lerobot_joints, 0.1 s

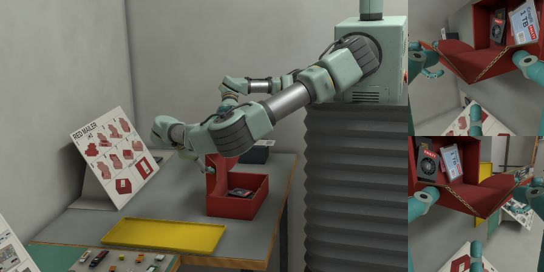R joints 51 36 -51 75 143 -98 -17, 506 -115 992, -21 82 -53, 43 57 70, 99, tips 0 -57 147, 50 29 147, -50 29 147. L joints 59 44 -72 82 148 -76 -27, 496 120 993, -15 -83 -54, -47 54 -70, 99, tips 0 57 147, 50 -29 147, -49 -29 147. Torso joints 479. Base. Camera -121 1614 1520, 37 -89 -28, -93 -37 -5
{"right_j1.pos": 50.7, "right_j2.pos": 35.9, "right_j3.pos": -51.1, "right_j4.pos": 74.6, "right_j5.pos": 143.0, "right_j6.pos": -97.5, "right_j7.pos": -17.1, "right_grip.pos": 70, "right_thumb_x.pos": 0.0, "right_thumb_y.pos": -57.3, "right_thumb_z.pos": 146.6, "right_index_x.pos": 50.1, "right_index_y.pos": 28.7, "right_index_z.pos": 146.8, "right_middle_x.pos": -49.6, "right_middle_y.pos": 28.8, "right_middle_z.pos": 146.5, "left_j1.pos": 58.9, "left_j2.pos": 44.5, "left_j3.pos": -71.7, "left_j4.pos": 82.1, "left_j5.pos": 147.8, "left_j6.pos": -76.3, "left_j7.pos": -26.9, "left_grip.pos": 69, "left_thumb_x.pos": 0.0, "left_thumb_y.pos": 57.3, "left_thumb_z.pos": 146.9, "left_index_x.pos": 50.3, "left_index_y.pos": -28.7, "left_index_z.pos": 146.8, "left_middle_x.pos": -49.1, "left_middle_y.pos": -28.7, "left_middle_z.pos": 146.8, "t1.pos": 479.0, "forward.pos": 0.0, "left.pos": 0.0, "turn_left.pos": 0.0}

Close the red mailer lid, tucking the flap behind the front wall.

{"right_j1.pos": 50.5, "right_j2.pos": 35.7, "right_j3.pos": -51.1, "right_j4.pos": 74.9, "right_j5.pos": 142.5, "right_j6.pos": -97.0, "right_j7.pos": -17.1, "right_grip.pos": 69, "right_thumb_x.pos": 0.0, "right_thumb_y.pos": -57.2, "right_thumb_z.pos": 146.6, "right_index_x.pos": 49.3, "right_index_y.pos": 28.5, "right_index_z.pos": 146.9, "right_middle_x.pos": -49.2, "right_middle_y.pos": 28.9, "right_middle_z.pos": 146.3, "left_j1.pos": 58.9, "left_j2.pos": 44.4, "left_j3.pos": -71.7, "left_j4.pos": 82.2, "left_j5.pos": 147.6, "left_j6.pos": -76.0, "left_j7.pos": -26.8, "left_grip.pos": 69, "left_thumb_x.pos": 0.0, "left_thumb_y.pos": 57.1, "left_thumb_z.pos": 146.9, "left_index_x.pos": 50.0, "left_index_y.pos": -28.7, "left_index_z.pos": 146.8, "left_middle_x.pos": -49.2, "left_middle_y.pos": -28.2, "left_middle_z.pos": 146.5, "t1.pos": 479.0, "forward.pos": 0.0, "left.pos": -0.1, "turn_left.pos": 0.0}
